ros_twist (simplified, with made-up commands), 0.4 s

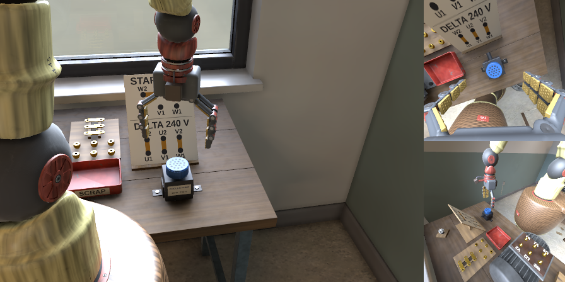R 473 -8 161, 0 0 -100, 22 -97 0, 132. Base. Camera -241 -322 718, 77 25 -58, 34 -94 5

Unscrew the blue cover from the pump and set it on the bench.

twist: {linear: {x: 0.008, y: 0.000, z: -0.110}, angular: {x: 0.00, y: 0.00, z: 0.00}}
gripper: {position: 0.092}
cmd_vel: {linear: {x: 0.000, y: 0.000}, angular: {z: 0.000}}
